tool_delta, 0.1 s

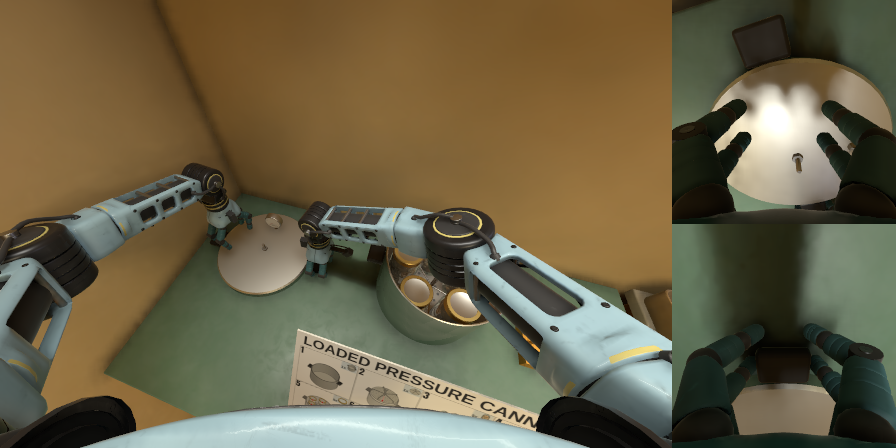R -43 667 346, 0 100 0, -28 0 -96, 35, tips 18 -26 131, 19 25 131, -19 33 132, -19 -34 132. L -308 616 426, 0 100 0, 53 0 85, 69, tips 18 43 131, 19 -43 131, -19 -42 131, -19 43 131. Base. Head 0 53. Camera 684, 0 80 60, 100 0 0

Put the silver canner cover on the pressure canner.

R506507501500500503501t500500501i500500500m500480496r500524495 L500500500500500500501t500500500m500500500r500501500 B500500500 E499500
